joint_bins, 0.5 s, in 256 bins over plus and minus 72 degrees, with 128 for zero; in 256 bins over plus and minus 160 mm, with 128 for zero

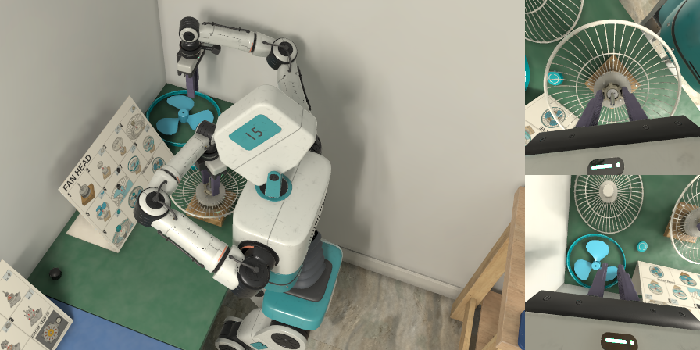R joints 134 50 -118 76 114 -103 18, 487 -380 233, 0 0 -100, -7 100 0, 24. L joints 110 -5 -89 95 -71 87 -26, 308 -105 117, 0 0 -100, -81 58 0, 46. Torso joints 303. Base. Camera -165 918 1622, 17 -59 -79, -94 -34 5

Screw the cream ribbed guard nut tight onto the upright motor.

128 128 128 128 128 128 128 47 119 127 136 128 119 137 30 72 128 128 128 128
